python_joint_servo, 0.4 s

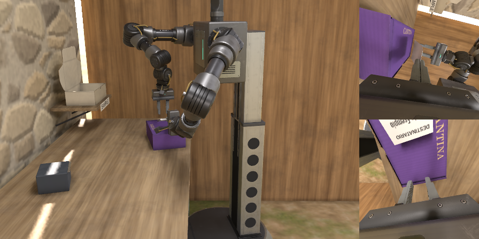R joints 96 -3 -121 131 -69 -10 -54, 312 -103 137, 1 -14 -99, 100 7 0, 32. L joints 52 54 -121 121 21 16 -54, 304 91 148, 12 -99 -11, 1 -11 99, 0. Torso joints 821. Base. Camera 485 1692 617, -14 -95 -28, -99 15 -2
right.servo_j([1.678, -0.048, -2.109, 2.292, -1.197, -0.181, -0.937])
right.gripper.move(0.032)
left.servo_j([0.905, 0.938, -2.107, 2.109, 0.371, 0.286, -0.946])
left.gripper.move(0.000)
torso.move(0.821)
base.move(0.000, 0.000, 0.000)

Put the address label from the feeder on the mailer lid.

right.servo_j([1.678, -0.050, -2.108, 2.292, -1.197, -0.180, -0.935])
left.servo_j([0.892, 0.812, -2.073, 2.101, 0.334, 0.177, -0.943])
